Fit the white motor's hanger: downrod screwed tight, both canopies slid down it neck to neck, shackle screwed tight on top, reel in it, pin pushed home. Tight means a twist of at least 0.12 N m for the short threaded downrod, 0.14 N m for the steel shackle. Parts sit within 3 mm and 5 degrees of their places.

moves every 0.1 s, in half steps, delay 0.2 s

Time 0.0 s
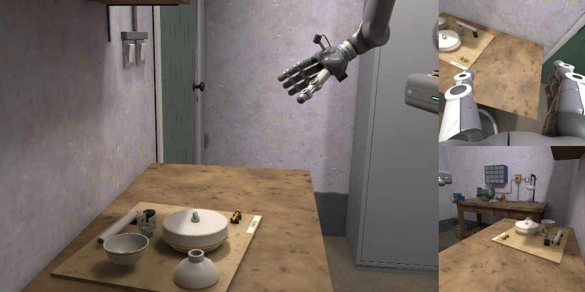C514 R557543597421562500491488599152t500408676i530590678m500590678r470590678e628409560

hold
B502500506
B507500521
R498500498 B512500538
B515501547
R497500497 B514501545
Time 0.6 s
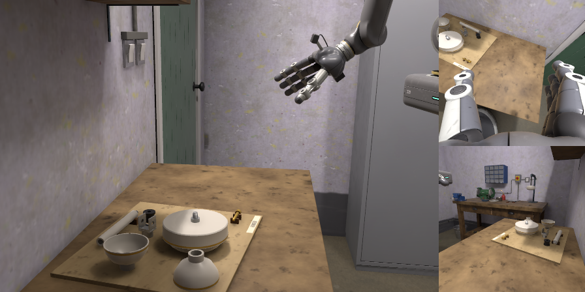C514 R553542592421562497487488598152t500408676i530590678m500590678r470590678e626409559

B510500533
B505500515
R505500503
R503500503
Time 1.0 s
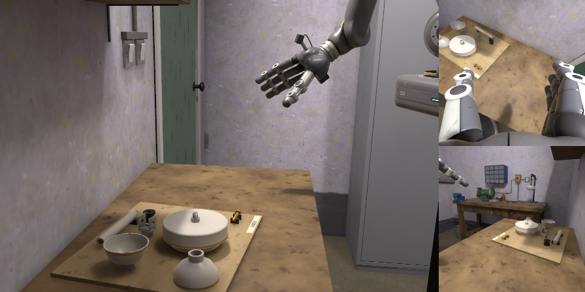C514 R541543578422562488475488596152t500408676i530590678m500590678r470590678e617409553

hold
hold
hold
Ri500502499r500502499
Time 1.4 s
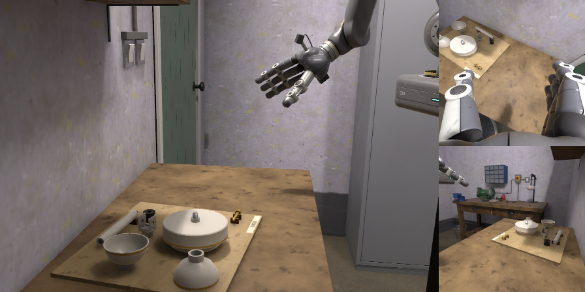C514 R541543578422562488475488596152t500408676i530590678m500590678r470590678e616409553

Ri500511495r500511495
Ri500517491r500517491
Ri500523487r500523487
Ri500521487r500521487
Ri500518487r500518487
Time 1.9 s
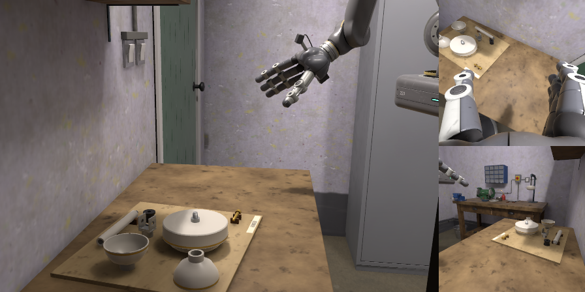C514 R541543578422562488475488596152t500408676i530600674m500590678r470600674e616409553

hold
hold
hold
R491504496500500498500t500508500m500492500
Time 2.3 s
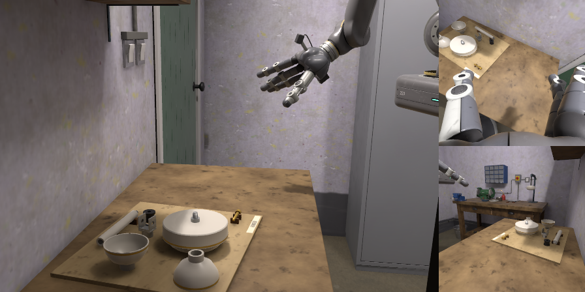C514 R541543578422562488475488596152t500407676i530623658m500590678r470623658e616409553

R479510488497498495500t500512500m500488500
R460522476496498489500t500511500m500489500
R444532465495500485500t500509499m500490499
R430540449496500480500t500507499m500489499
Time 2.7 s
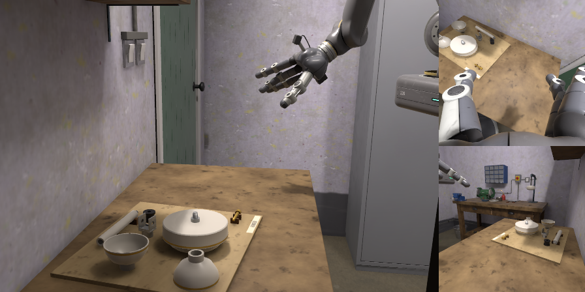C514 R539544577424563486475490596144t500415677i530625657m500582679r470625657e615410554

R424544438495502478500t500507500m500489500
R422546433495506478500t500507500m500488500
R425546428497506478500t500507500m500494500
R429544423499508478500t500508500m500495500
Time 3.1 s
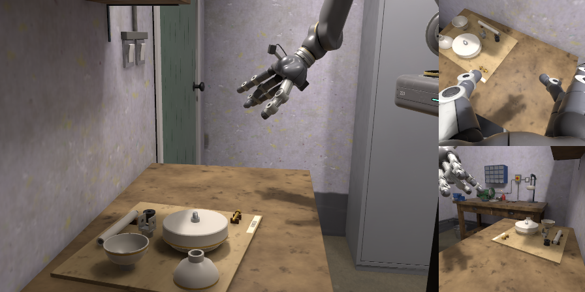C514 R524553566433572483474498596120t500425676i530625657m500568678r470625657e604413552

R431544423500508480500t500508499m500496500e441526480
R432544422500510482500t500509499m500497500e439532482
R432546422500510482500t500503500i500499501m500489500r500499501
R434546418503510483500t500499500i500499500m500499500r500499500
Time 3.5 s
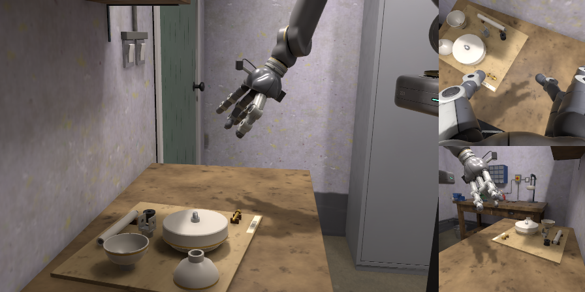C514 R508563550445582485479504598104t500433676i530625657m500560678r470625657e590419548

R436546418503512485500t500502500
R437546415505512485500i500502498r500502498
R437546417505512487500
R439546417505514487500i500505496r500505496
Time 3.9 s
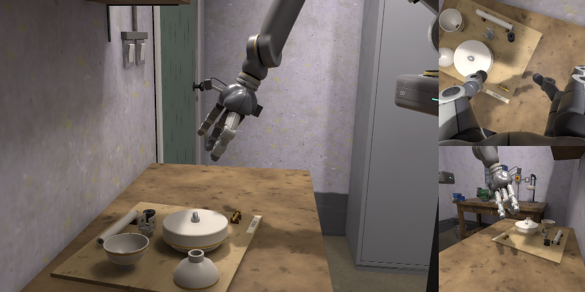C514 R494574532456589490488506599097t500436676i530621660m500556678r470621660e576428545

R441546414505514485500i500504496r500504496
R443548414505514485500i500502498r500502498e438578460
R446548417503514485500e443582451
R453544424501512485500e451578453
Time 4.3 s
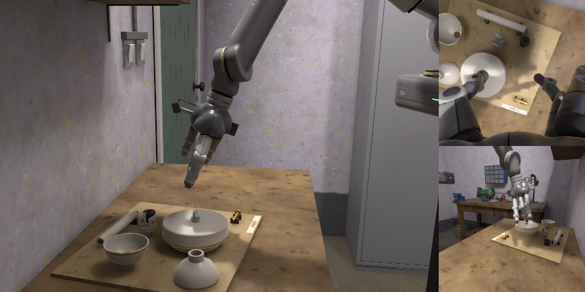C514 R481585513466594497499503600096t500439676i530624658m500558678r470624658e561444541

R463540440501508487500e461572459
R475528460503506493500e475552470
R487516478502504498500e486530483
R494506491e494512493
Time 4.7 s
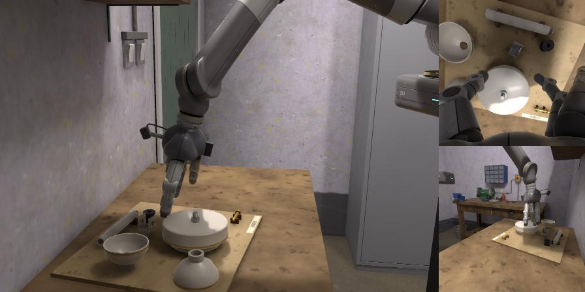C514 R471595497478598501509501600096t500439676i530625657m500558678r470625657e550461531

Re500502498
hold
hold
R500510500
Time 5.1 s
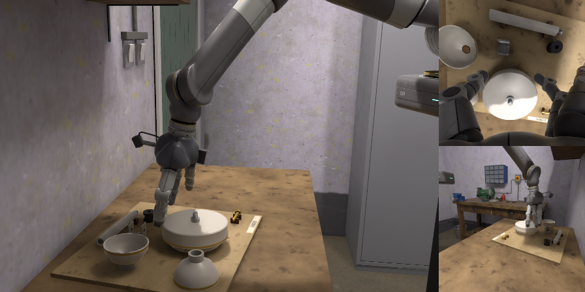C514 R469598494479598502511500599096t500439676i530625657m500558678r470625657e548466529

R500522500
R502532500
R502536500
R504532499
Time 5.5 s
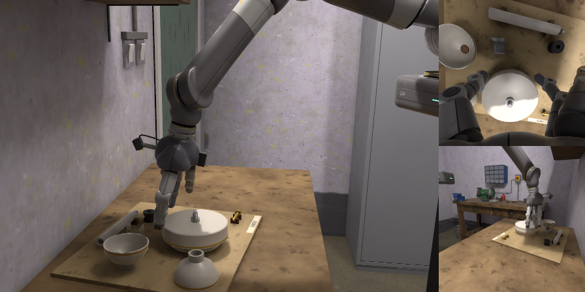C514 R469600494479598502511500599096t500439676i530625657m500558678r470625657e548467529

R504524499
R510512500
R516504501
R522500499
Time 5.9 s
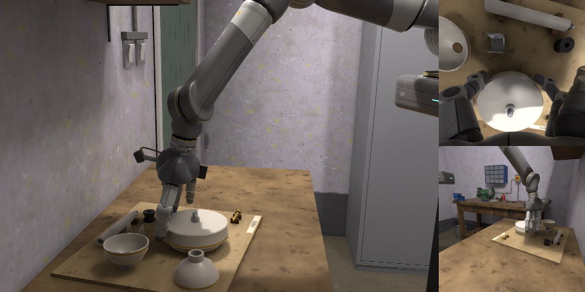C514 R470607493479598502511500599096t500439676i530625657m500558678r470625657e546471528

R532500497t500501500
R542500497t500503500
R551502497
R549502498t500508500i500497502m500491500r500497502
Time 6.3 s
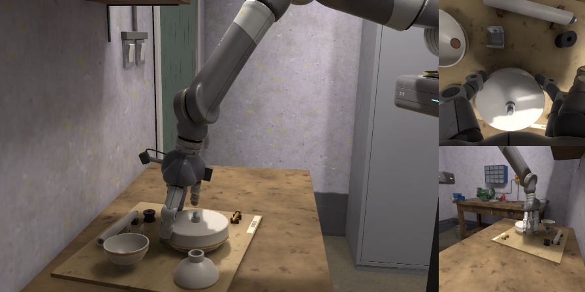C514 R473607493479598502512500599102t500435675i530625657m500561678r470625657e547469527

R534500497t500513501i500493506m500482500r500493506
R522500497t500518500i500493506m500473499r500493506
Rt500521500i500492506m500467497r500492506
Rt500522499i500492506m500464496r500492506
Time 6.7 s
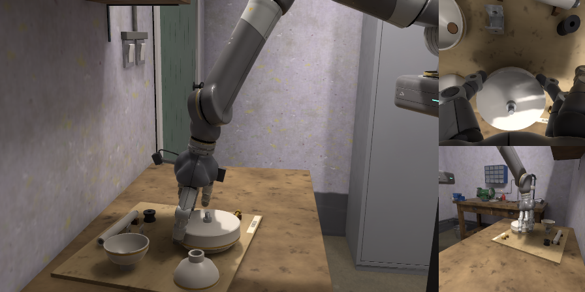C514 R479607493478598503511500599103t500436675i530622659m500562678r470622659e549464525

Ri500492506r500492506
Rt500517500i500493505m500473499r500493505
Rt500511502i500493504m500480501r500493504
Rt500494505i500490506m500491504r500490506
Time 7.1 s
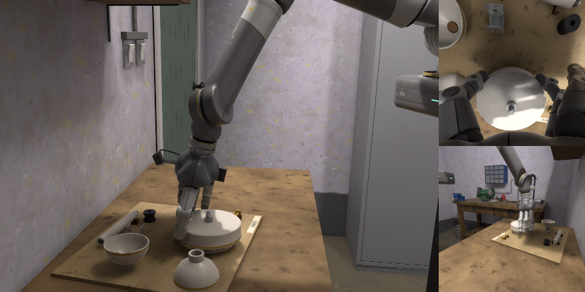C514 R480607493478598503511500599100t500438675i530612667m500562678r470612667e549464525

Rt500477502i500486507m500510503r500486507
Rt500474500i500486507m500527499r500486507
Rm500526497
Ri500495502m500516497r500495502
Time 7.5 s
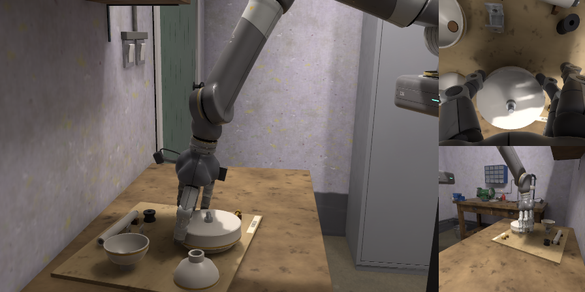C514 R481607493479598502510500599113t500428679i530601674m500564681r470601674e549464525

Rt500494498
Rr500497501
R498498498t500502499i500496500m500496500
R494490499t500512500i500488500m500488500r500499501
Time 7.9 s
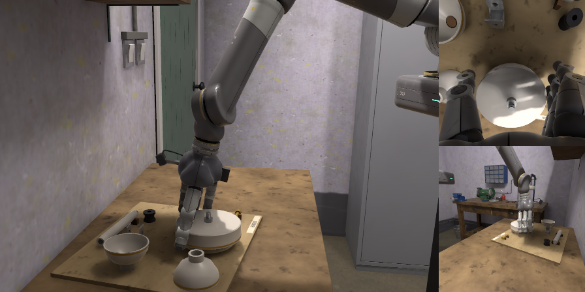C514 R482608492479598502511500599152t500409677i530591678m500589678r470592678e549464525

R488482501i500489500
R482470504t500509499i500490499m500490499
R475462505502496500500t500507499i500489500m500490500
R464460512508482498500t500506500i500489500m500489500e501498512
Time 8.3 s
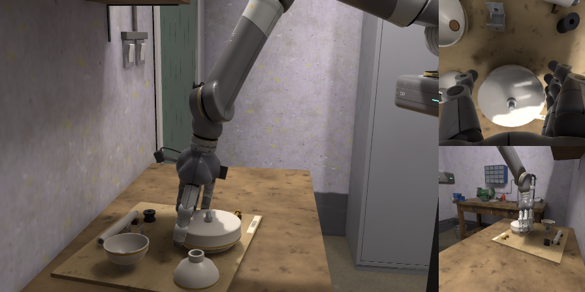C514 R480605492479598502511500599138t500418677i530580679m500579679r470591678e549463526

R452464516514468497500t500506500i500488500m500488500
R441472523518454496500t500506500i500489500m500489500
R436480524520444496500t500506500i500489500m500489500
R436486526519440494500t500506499i500488500m500488500r500500499
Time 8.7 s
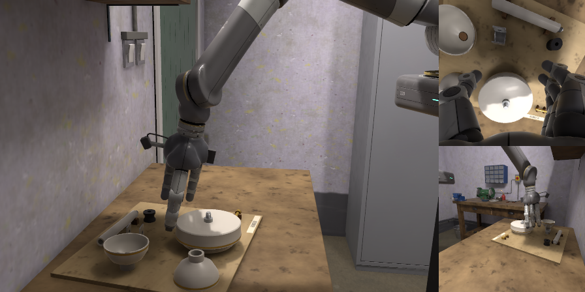C514 R472597495479598505497494600118t500425677i530566678m500566678r470590679e549463529

R442494525517438492500t500506499i500488500m500488500
R447500528515436493500t500506500i500488500m500488500
R449506527513436493500t500507500i500488500m500488500
R450514523511436496500t500507500i500495500m500495500
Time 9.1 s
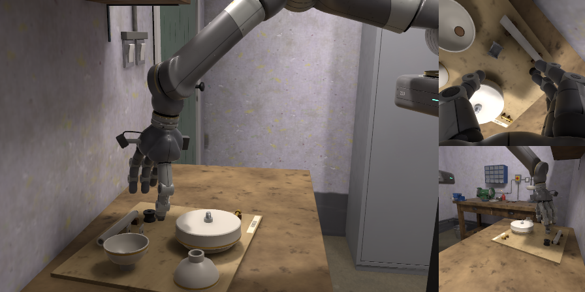C514 R459594500481598510453482586096t500432676i530552678m500552678r470590678e546474534

R450522517512438498500t500508500i500495500m500495500
R451526508508444500500t500508500
R453526498505452503500t500508500
R464520495503468505500t500508500
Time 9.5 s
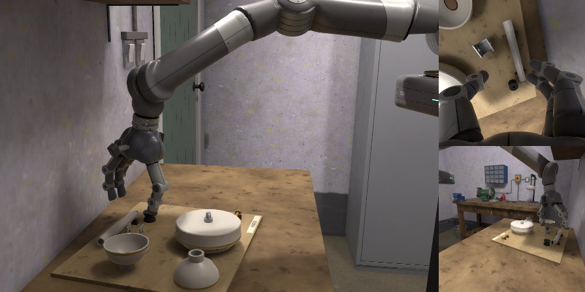C514 R447597506481598510417479552079t500440676i530542678m500542678r470590678e543489535

R478512494501482506500t500507500
R489504494501490504500t500510500
Rt500501500i500498500m500498500r500498501
Rt500509499i500494499m500494499r500492502
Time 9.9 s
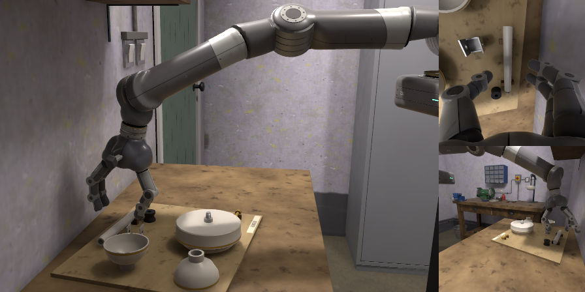C514 R440601505478597507407477528068t500448676i530540678m500540678r470590678e542499532

Rt500505500i500499500m500500499r500492500
Rt500505500i500501500m500502500r500490499
Rr500491499
Rr500490499
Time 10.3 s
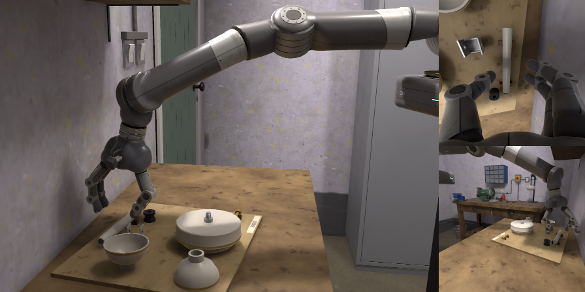C514 R439601505477597507406476526057t500456676i530537678m500536678r470583679e542500532

Rt500501500i500501500r500489500
Rr500488500
Rr500488500
Rr500488500
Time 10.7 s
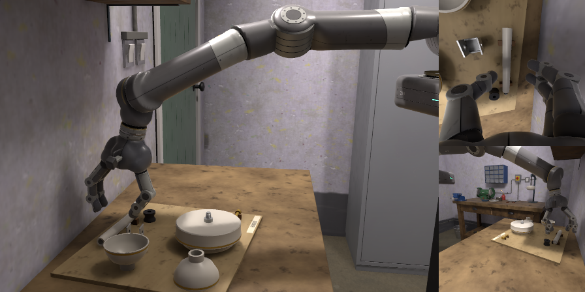C514 R439601505477597507407476526058t500458676i530539678m500539678r470570678e542500532

Rr500488500
Rr500488500
Rt500504500i500497500m500497500r500488500
R500504500t500512500i500489500m500488500r500488500
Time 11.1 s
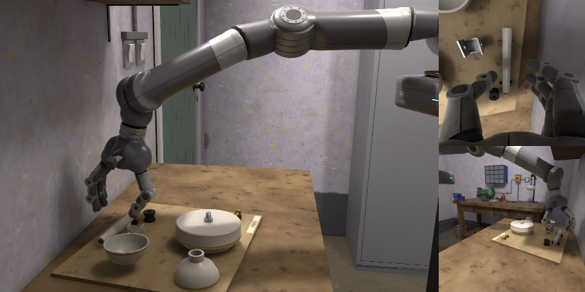C514 R439601505477597507407476526058t500458676i530539678m500539678r470555678e542500532

R502508500t500512500i500488500m500488500r500488500
R502512500t500513500i500488500m500488500r500488500
R500514500t500513500i500488500m500488500r500488500
R500516500t500513500i500488500m500488500r500488500
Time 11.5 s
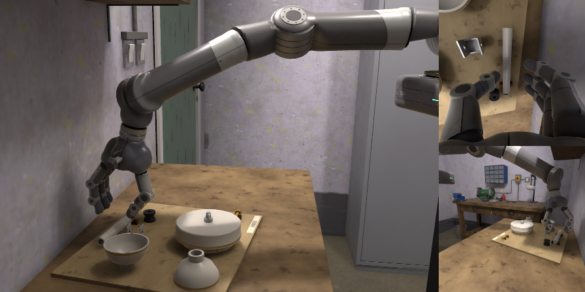C514 R439602505477597507406476526041t500466676i530531678m500530678r470541678e542500532

R502520500t500512500i500489500m500489500r500488500
R502520500t500506500i500494500m500494500r500488500
R500518500t500504500i500496500m500496500r500488500
R500518500t500506498i500497499m500497499r500498499
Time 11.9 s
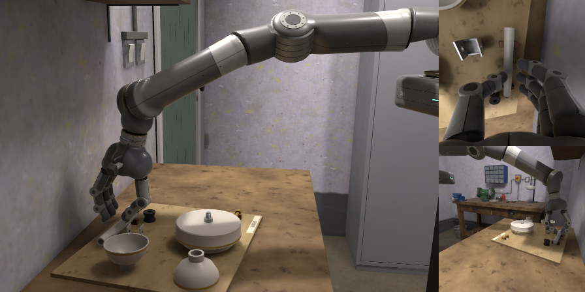C514 R439606505477597507406476526013t500481676i530517678m500517678r470526678e542503531

R500520500t500510496i500494498m500494498r500499498
R500520500t500499500i500499500m500499500r500496500
R498520500t500496502i500501501m500501501
R498522500t500497502i500499500m500499500r500502501
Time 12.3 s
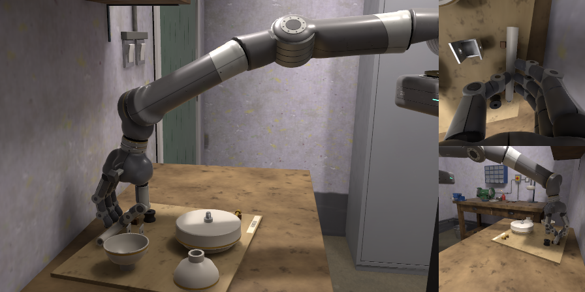C514 R440609505477597506406476526000t500488674i530512678m500512678r470518677e542506530

R498524500500500500500t500501500r500503499
hold
Rt500500501
hold
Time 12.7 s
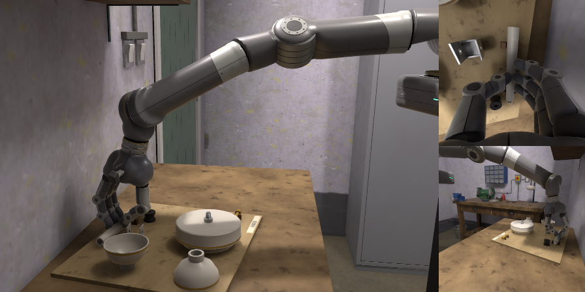C514 R440609505476597506407475526000t500489673i530512678m500512678r470517678e542506530

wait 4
R498516500t500500501
R498510500t500500501i500499500m500499500
R498506500t500499500i500501500m500501500r500501500
R498506500t500497500i500503500m500503500r500503500
